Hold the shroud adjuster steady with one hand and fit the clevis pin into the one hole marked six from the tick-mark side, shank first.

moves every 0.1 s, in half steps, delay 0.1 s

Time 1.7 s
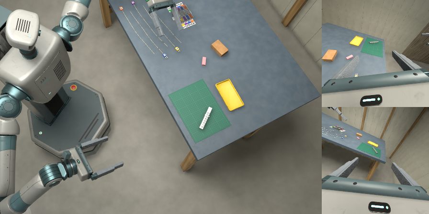C569 R475816315584534543551477417128e356843259 L539816464538542418426461446128e445801569

Re482478504 Le498462500
Re486482504 Le500468500
Re490484504 Le500476500
R498496500
Re494492502 Le502488500
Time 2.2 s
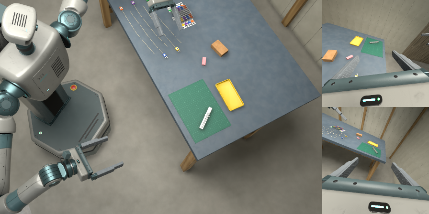C569 R475816315584534543551477417128e352839260 L539816464539542418426461446128e444794570

hold
L498496500
hold
hold
R514502506500500502500 L512508492502502502496
R532510514500498504500 L526520484504504506488
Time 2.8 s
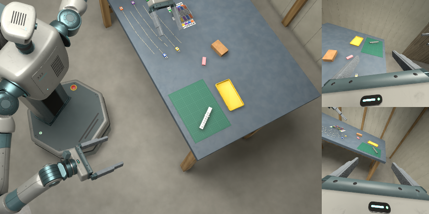C569 R475815315584534543551477417128e353839261 L539816464538542418426461445127e445793569

R558520524498496508500 L548536470506506510500
R578526531498494510497 L564550459510506512490
R594532541496494514500 L574562445512508514500
R602536545496494514500 L577570433516508516490
R606538549496494516500 L577572425518510518500
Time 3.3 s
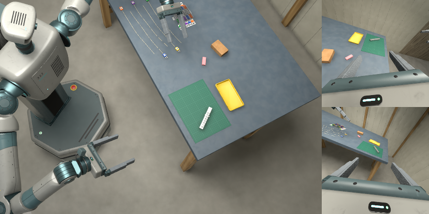C569 R491821321579540545556480420125e376842264 L551826455530550419426459447096e467802561

R608538549496494516497 L573570417522508518490
R608540547496494516500 L571554409524508520500
R608540549496496514500 L567534399528508518489e643552365
R608542547496496514500 L561522393532508518500
R606542549496496514497 L553518388536508516490
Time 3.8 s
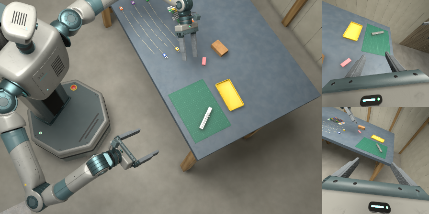C569 R516830331571551548562485423122e403841273 L567839436515567427428457445075e497817535

R606544549494494516500 L545526388538508516500
R606546549494494516500 L539536390538506514489
R604546549494494514500 L533544392542506514500
R602548551496496514500 L527548394544504510489
R600550553496496514500 L519546394546502508500
